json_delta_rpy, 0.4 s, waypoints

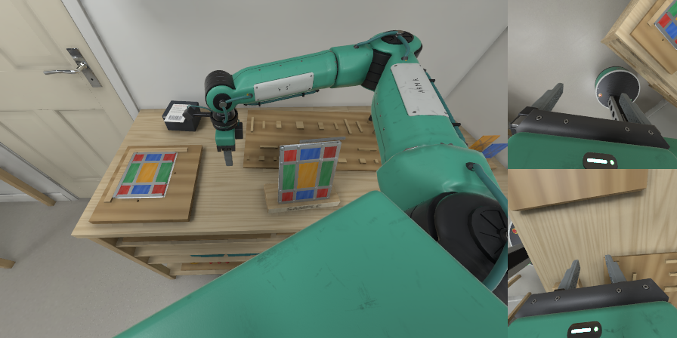R 511 -158 104, 0 1 -100, 91 -41 0, 50. L 384 402 274, 0 0 -100, 0 -100 0, 110. Base. Head -28 52. Camera 121 -35 547, 54 -29 -79, -47 -88 0

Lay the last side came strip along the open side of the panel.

{"right": {"position": {"x": -6.9, "y": -148.6, "z": 0.3}, "rotation": {"roll": -0.2, "pitch": 0.2, "yaw": 0.8}}, "left": {"position": {"x": 0.0, "y": -0.2, "z": -0.1}, "rotation": {"roll": 0.1, "pitch": 0.0, "yaw": 0.0}}}
